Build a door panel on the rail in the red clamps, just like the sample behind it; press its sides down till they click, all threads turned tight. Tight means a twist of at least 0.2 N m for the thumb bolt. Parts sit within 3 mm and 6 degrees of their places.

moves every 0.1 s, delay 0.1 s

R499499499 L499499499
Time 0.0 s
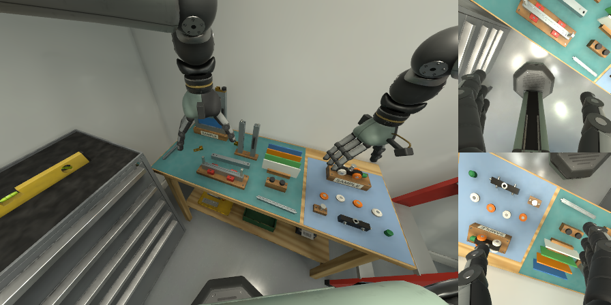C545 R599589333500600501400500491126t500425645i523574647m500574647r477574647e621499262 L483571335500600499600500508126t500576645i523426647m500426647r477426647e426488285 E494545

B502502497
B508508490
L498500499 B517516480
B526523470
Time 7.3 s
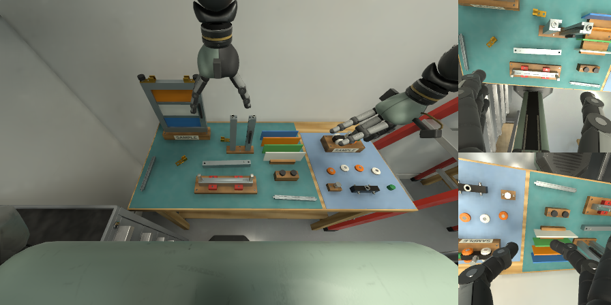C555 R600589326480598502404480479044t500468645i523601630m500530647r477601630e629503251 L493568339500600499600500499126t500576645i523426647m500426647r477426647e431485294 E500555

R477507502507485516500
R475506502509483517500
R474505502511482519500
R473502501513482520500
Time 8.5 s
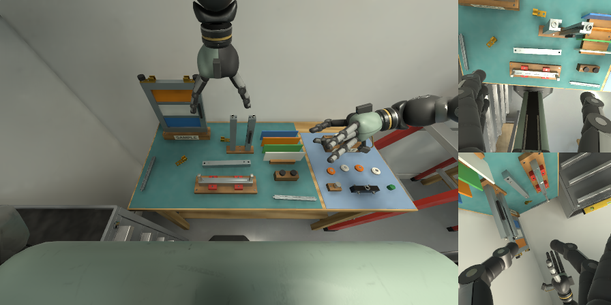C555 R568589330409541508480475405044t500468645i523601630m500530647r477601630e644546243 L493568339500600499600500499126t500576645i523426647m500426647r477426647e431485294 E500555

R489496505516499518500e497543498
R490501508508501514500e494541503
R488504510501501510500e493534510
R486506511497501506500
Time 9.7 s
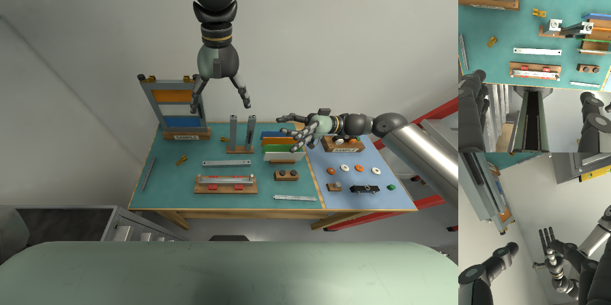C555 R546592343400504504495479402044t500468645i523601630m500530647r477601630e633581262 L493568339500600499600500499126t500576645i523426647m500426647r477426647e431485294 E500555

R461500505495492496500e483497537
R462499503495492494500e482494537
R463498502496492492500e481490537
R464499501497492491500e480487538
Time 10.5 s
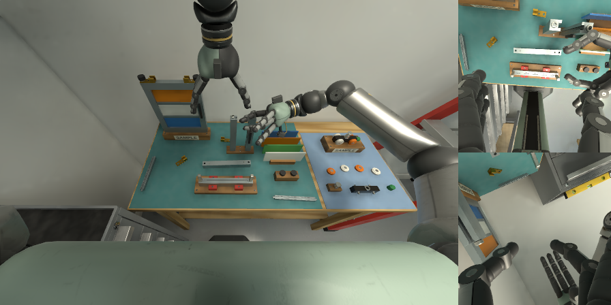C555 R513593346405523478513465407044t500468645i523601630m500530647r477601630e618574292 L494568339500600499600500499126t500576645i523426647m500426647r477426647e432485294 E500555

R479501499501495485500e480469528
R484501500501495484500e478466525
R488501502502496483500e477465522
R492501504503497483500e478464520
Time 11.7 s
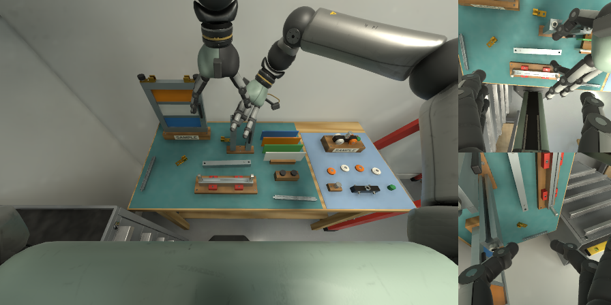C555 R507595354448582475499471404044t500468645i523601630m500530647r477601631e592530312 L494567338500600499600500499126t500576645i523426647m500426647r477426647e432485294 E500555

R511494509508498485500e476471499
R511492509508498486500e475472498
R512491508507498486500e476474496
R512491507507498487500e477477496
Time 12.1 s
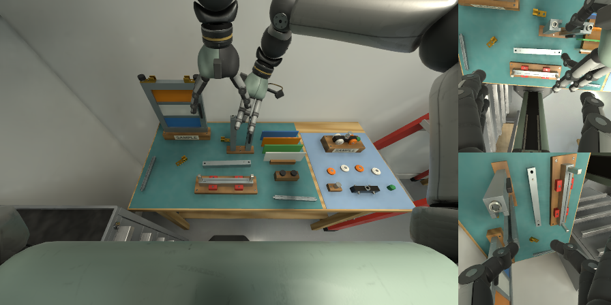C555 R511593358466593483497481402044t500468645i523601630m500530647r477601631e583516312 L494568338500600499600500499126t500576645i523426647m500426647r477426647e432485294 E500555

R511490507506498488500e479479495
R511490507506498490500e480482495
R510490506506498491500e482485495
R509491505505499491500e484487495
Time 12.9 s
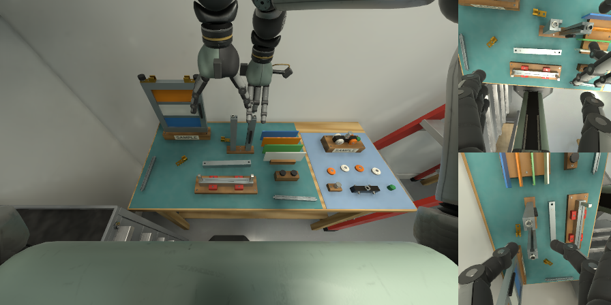C555 R522585365497600498499498400044t500468645i523601630m500530647r477601630e570501307 L494568339500600499600500499126t500576645i523426647m500426647r477426647e432485294 E500555

R502497500
hold
R500499499
hold
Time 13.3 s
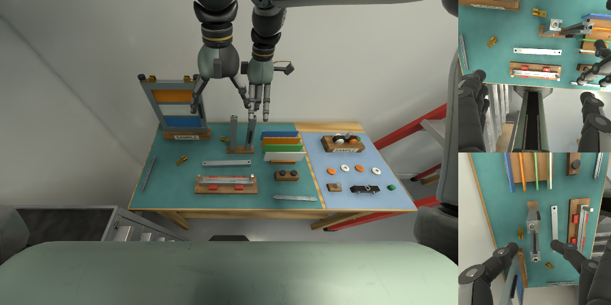C555 R523584366500600500499500400044t500468645i523601630m500530647r477601630e569500306 L494568338500600499600500499126t500576645i523426647m500426647r477426647e432485294 E500555

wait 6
Li500498499r500498499
Li500491496r500491496
Li500483491r500483491
Li500481489r500481489
Li500481487r500481487
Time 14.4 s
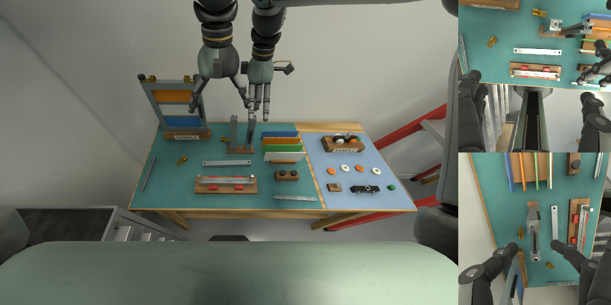C555 R523584366500600500499500400044t500468645i523601630m500530647r477601630e569500306 L494567338500600499600500499126t500576645i523418643m500426647r477418643e432485294 E500555

Li500486490r500486490
hold
Li500496497r500496497
hold
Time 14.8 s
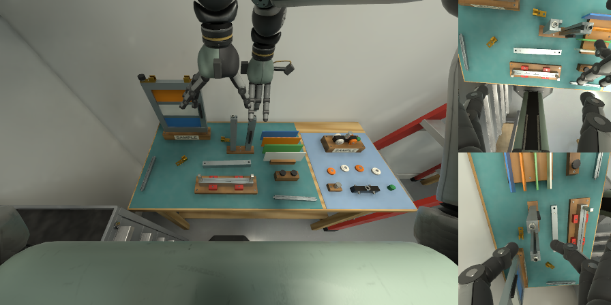C555 R523584366500600500499500400044t500468645i523601630m500530647r477601630e569500306 L494567338500600499600500499126t500576645i523398630m500426647r477398630e432485294 E500555

R502502499 L492503498500497500500t500496500m500504500
R505505500501500500500 L479508498500492500500t500493500m500507500
R505512500 L464514498500485500500t500490500m500510500
R502520499 L451520497500476500500t500490500m500510500e458510498
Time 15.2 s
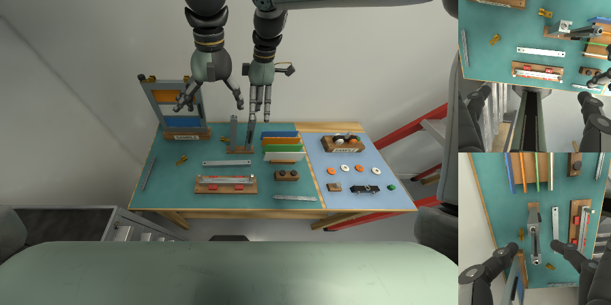C555 R524586366499600501498501400044t500468645i523601630m500530647r477601630e570501307 L488570338500600499600500507121t500571645i523397629m500432647r477397629e428486294 E500555

R500528499 L443523496500468499500t500491500m500510500e454509492
R499532499 L441523496500462500500t500492500m500510500e453513491
R500534498 L440524496500458500500t500494500m500511500e452520492
R500532499 L442525496500457500500t500494500m500511500e454523491
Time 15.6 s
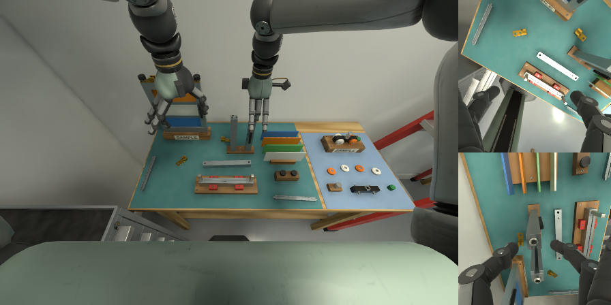C555 R525599366500600500499500400044t500468645i523601630m500530647r477601631e572507310 L464580337501600499584500555098t500560646i523397629m500444647r477397629e408490292 E500555

R501526499 L442525496500457500500t500493499m500511500
R500518499501499500500 L442524496500459501500t500493499m500511500
R501510498 L442523496500462501500t500492499m500511500
R501503498 L444522496500467501500t500492500m500512500
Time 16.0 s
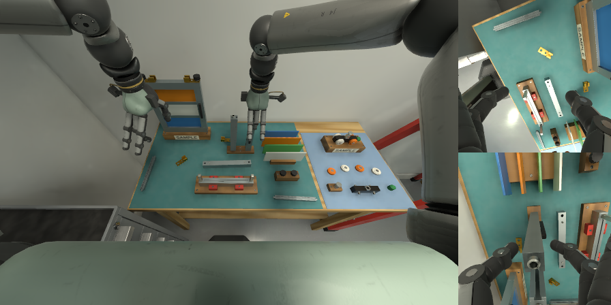C555 R525609366500600501499501400044t500468645i523601630m500530647r477601631e573513312 L438591336501600500535500594078t500553645i523397629m500457647r477397629e387501286 E500555

L453519496500475501500t500491500m500511500e475518485
L465514497500484501500t500491500m500505500e484512489
L480508498500491501500t500491500m500504500e492507494
Lt500491500
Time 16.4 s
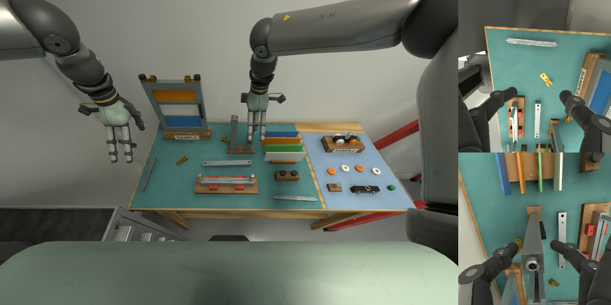C555 R525610366500600501499501400044t500468645i523601630m500530647r477601631e574513313 L421599336501600500504500600060t500545645i523397629m500468647r477397629e375510279 E500555

L500499499t500490500
R501499499 Lt500496499m500508498
Lt500483496i500503502m500528491r500503502
Lt500498500i500501500m500499500r500501500
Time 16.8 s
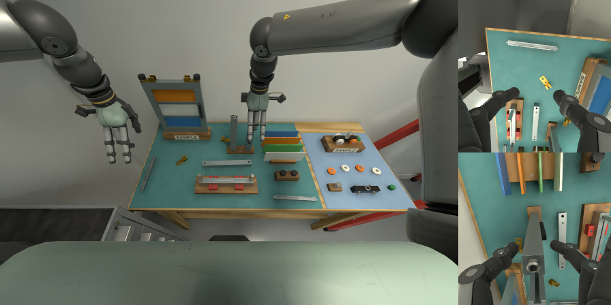C555 R525609366500600501499501400044t500468645i523601630m500530647r477601631e574513313 L418599336500600500501500600044t500535645i523397629m500473646r477397629e374511278 E500555

Lt500496500m500499501
L502497499t500503502i500498498m500485504r500498498
hold
L502498498i500499500r500499500
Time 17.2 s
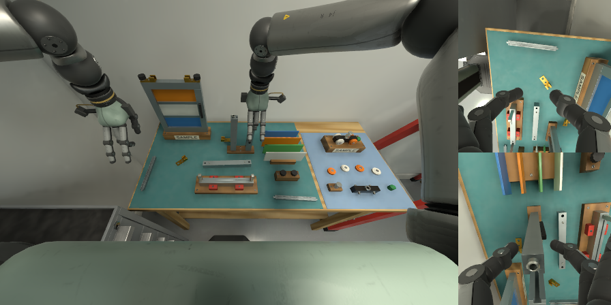C555 R525609366500600501499501400044t500468645i523601630m500530647r477601631e574513313 L418599336500600500501500600037t500531644i523399630m500476646r477399630e374510278 E500555

hold
L501499499
Rt500501500m500498500
Rt500505500m500494500
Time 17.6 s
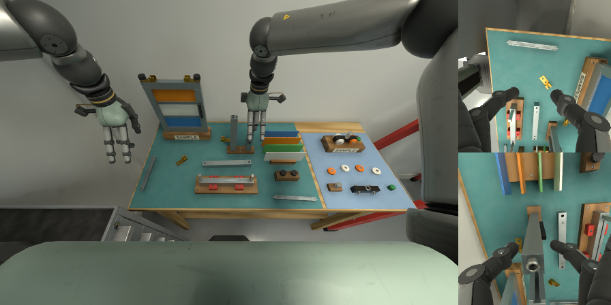C555 R525609366500600501499501400044t500468645i523601630m500530647r477601631e574513313 L418599336500600500501500600044t500532645i523397629m500470647r477397629e374510278 E500555

Rt500508500m500491500
Rt500511500m500489500
Rt500512500m500494500
Rt500505500m500494500
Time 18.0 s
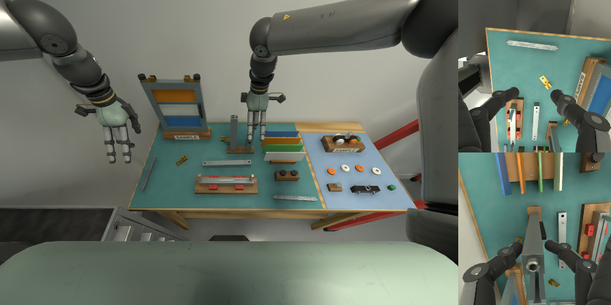C555 R525609366500600501499501400027t500476645i523601630m500520647r477601631e574513313 L418599336500600500501500600044t500532645i523398629m500470647r477398629e374510278 E500555

Rt500505500m500496500
Rt500505498i500501499m500490496r500501499
Rt500517493i500499501m500474487r500499501
Rt500527487i500496504m500461476r500496504
Rt500529484i500493506m500458473r500493506
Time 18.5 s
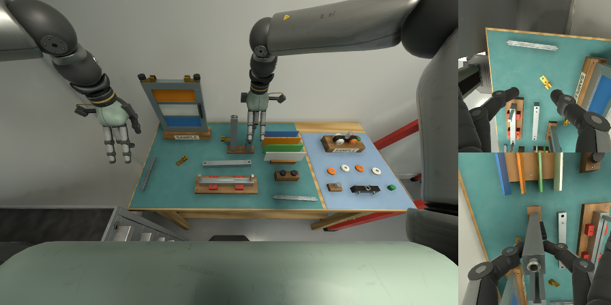C555 R525609366500600501499501400019t500480645i523601631m500517646r477601631e574513313 L418599336500600500501500600044t500532645i523398629m500470647r477398629e374510278 E500555

Rt500529484i500492506r500492506
Rt500529485
Ri500494504m500458473r500494504
Ri500494504r500494504
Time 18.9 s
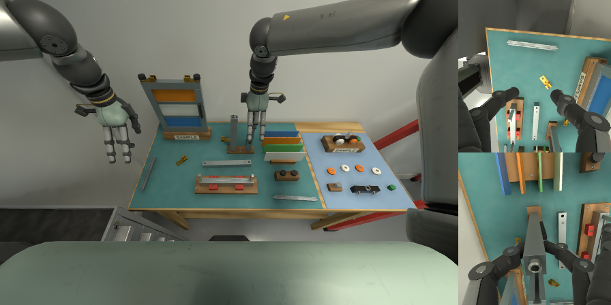C555 R525610366500600501499501400017t500482644i523592638m500517646r477592638e574513313 L418599336500600500501500600044t500532645i523398629m500470647r477398629e374510278 E500555

Ri500494504r500494504
hold
R502498499
hold
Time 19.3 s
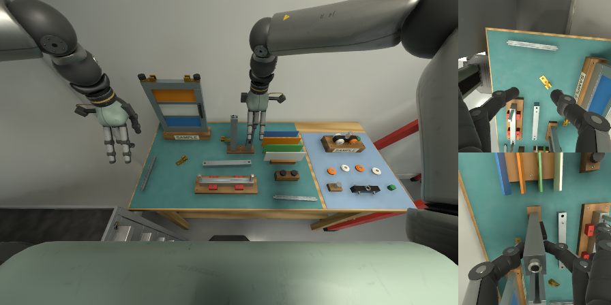C555 R525610366500600501499501400017t500482644i523586641m500517646r477586641e574513313 L418599336500600500501500600044t500532645i523398629m500470647r477398629e374510278 E500555

hold
hold
R501486499
R501473498
R501462493
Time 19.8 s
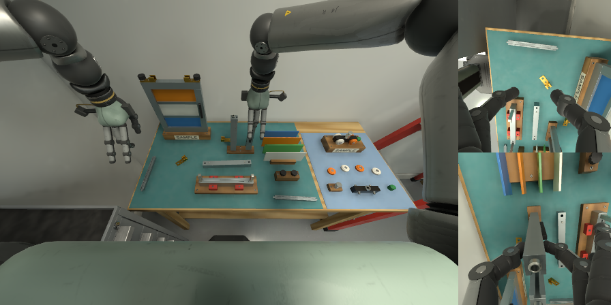C555 R525606366500600501499501400017t500482644i523585642m500517646r477585642e574512312 L418599335500600500501500600044t500532645i523398629m500470647r477398629e374510278 E500555

R501457484e502475486
R500457469e509472482
R500462455499500500500e514469476
R500470447e517473475
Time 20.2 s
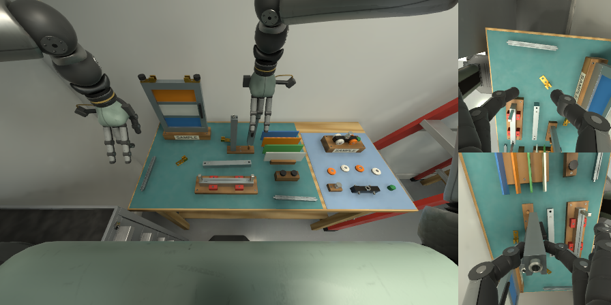C555 R525589357500600501499501400017t500482644i523585642m500517646r477585642e577502306 L418599335500600500501500600044t500532645i523398629m500470647r477398629e374510278 E500555

R500476443e519481477
R500482441498501500500e520487480
R500487441e516484477
R499495447e512487481
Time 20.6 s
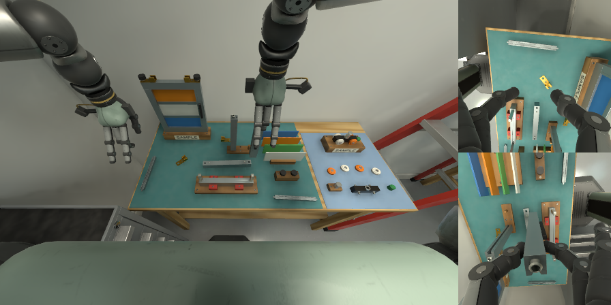C555 R524580336500600500499500400017t500482644i523585642m500517646r477585642e586492295 L418599336500600500501500600044t500532645i523398629m500470647r477398629e374510278 E500555

R499504458e509496491
R500512475
R501516490499500500500
R501511498
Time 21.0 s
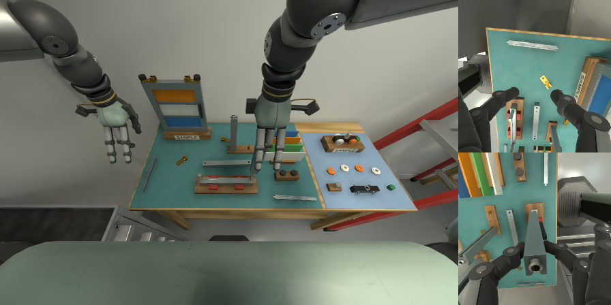C555 R523582318500600500499500400017t500482644i523585642m500517646r477585642e591490290 L418599336500600500501500600044t500532645i523398629m500470647r477398629e374510279 E500555

hold
R500499498
hold
L503498499
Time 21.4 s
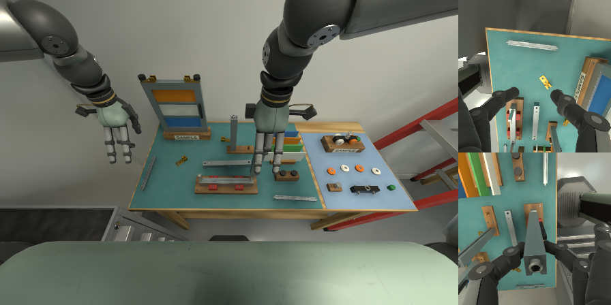C555 R523584318500600499499499400017t500482644i523585642m500517646r477585642e590491291 L418599336500600500501500600044t500532645i523398629m500470647r477398629e374510278 E500555

R499500500499498501500 L513496503
R497502500499497501500 L526492508
R498503499 L539489513
R500504498 L549486517
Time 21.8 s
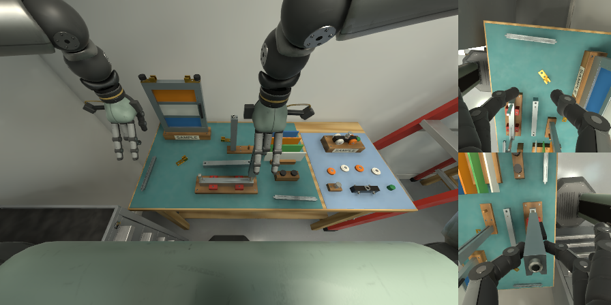C555 R522585318499600498501498400017t500482644i523585642m500517646r477585642e590491292 L426597338500600500501500600044t500532645i523398629m500470647r477398629e378509282 E500555

R501505498 L555485518e541485529
R501505499 L556485518e545486528
R501505499 L556487518501500500500e546489527
R501504499 L556487519e548492525
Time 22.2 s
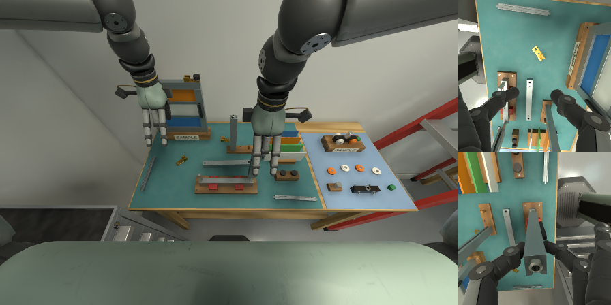C555 R521587318499600498501498400017t500482644i523585642m500517646r477585642e589492293 L449591346500600500501500600044t500532645i523398629m500470647r477398629e395502293 E500555

R500502498 L556488519e550495523
R500500498 L555489519e552497520
L555491519e555499518
L556493518
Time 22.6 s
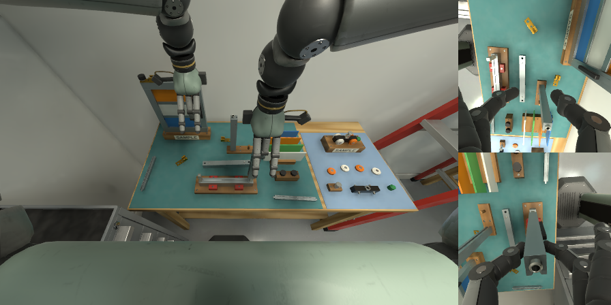C555 R521589317499600498501498400017t500482644i523585642m500517646r477585642e589493294 L473587355500600500501500600044t500532645i523398629m500470647r477398629e417499303 E500555

L555496518
L554500518
L545509516
L534517512
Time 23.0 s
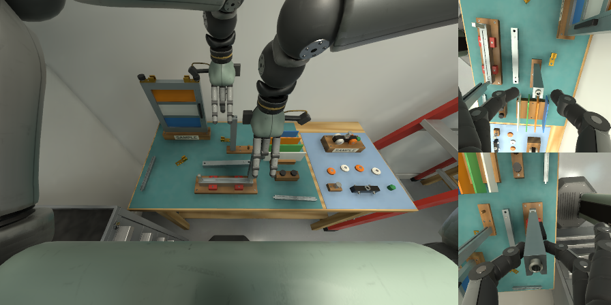C555 R521589317499600498501498400017t500482644i523585642m500517646r477585642e589493294 L497586363500600500501500600044t500532645i523398629m500470647r477398629e442501308 E500555

L517520506
L504519501
L498512499
hold
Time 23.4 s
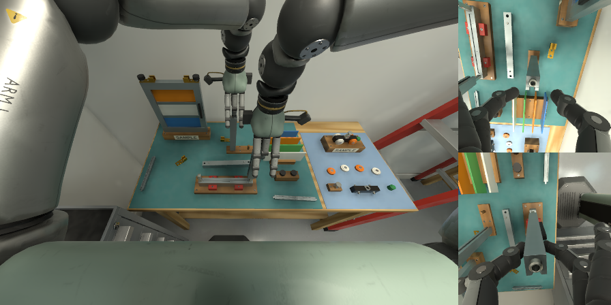C555 R521589317499600498501498400017t500482644i523585642m500517646r477585642e589493293 L504595366500600500501500600044t500532645i523398629m500470647r477398629e452508311 E500555

hold
hold
hold
hold
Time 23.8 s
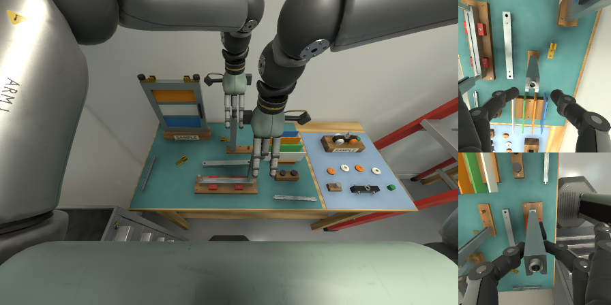C555 R521589317499600498501498400017t500482644i523585642m500517646r477585642e589493294 L504595366500600500501500600044t500532645i523398629m500470647r477398629e452508312 E500555

R498499499 L497500498
hold
R498499499
hold
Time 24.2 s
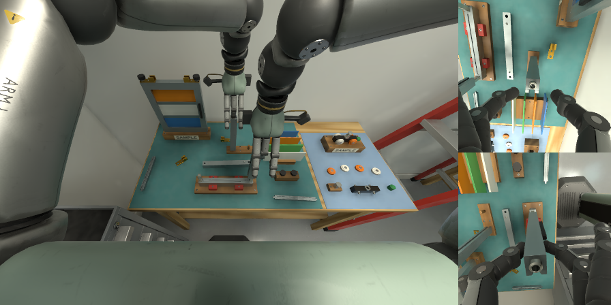C555 R521589317499600498501498400017t500482644i523585642m500517646r477585642e589493294 L504595366500600500501500600044t500532645i523398629m500470647r477398629e451508312 E500555

hold
R499508499 L501503497
R499517499 L502508496499501500500
R499519499 L501515497
R499515499 L499522499
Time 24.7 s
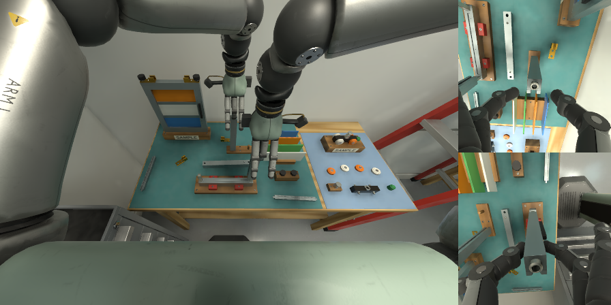C555 R521593318499600498501498400017t500482644i523585642m500517646r477585642e588495296 L504597365500600499502501600044t500532645i523398629m500470647r477398629e451509312 E500555

R499512498 L499526498
R499508498 L499526498
R500504498 L499520498
L499513499
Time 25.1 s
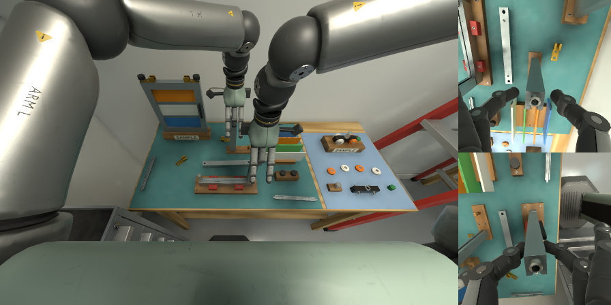C555 R521599317499600498501498400017t500482644i523585642m500517646r477585642e587498298 L504608365500600499502501600044t500532645i523398629m500470647r477398629e451515315 E500555

L499506499
R499499499
hold
hold
R499500499t500524488i500499500m500464480r500499500
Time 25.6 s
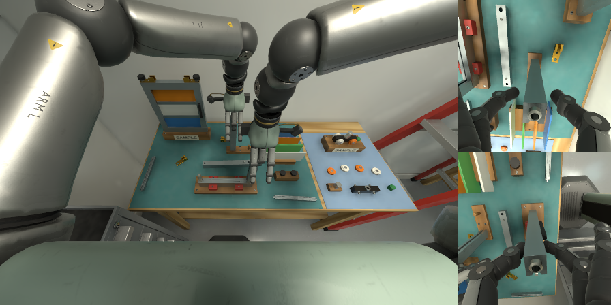C555 R521599318499600498501498400017t500482644i523585642m500517646r477585642e588498299 L504611365500600499502501600044t500532645i523398629m500470647r477398629e450517316 E500555

Rt500514495i500498501m500471489r500498501
Rt500493505i500495502m500498502r500495502
Rt500462507i500492504m500534506r500492504
Rt500452503i500491504m500554501r500491504
Rt500455498m500542500
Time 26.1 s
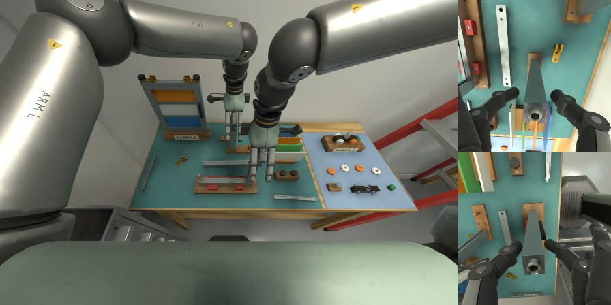C555 R521599318499600498501498400049t500465651i523579645m500532652r477579645e588498299 L504611365500600499502501600044t500532645i523398629m500470647r477398629e450517316 E500555

Rt500470494i500496501m500523496r500496501
Rm500514495
Rt500490497 L499499498
R499501499t500493498 Lt500497500m500502500
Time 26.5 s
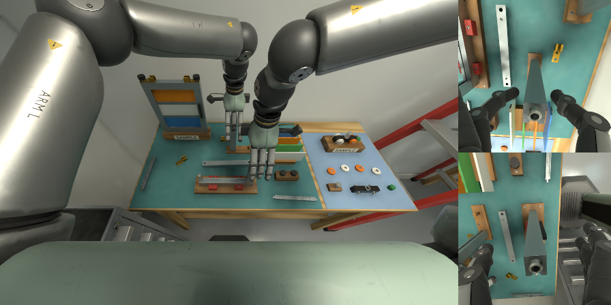C555 R521599318499600498501498400122t500429647i523574647m500568648r477574647e587498299 L504611365500600499502501600044t500532645i523398629m500470647r477398629e450517316 E500555

R499511499t500497499 Lt500494500m500506500
R499521499m500502500e495509509 Lt500491500m500509500
R499525499 Lt500489500m500511500
R499523499 Lt500496499m500502499
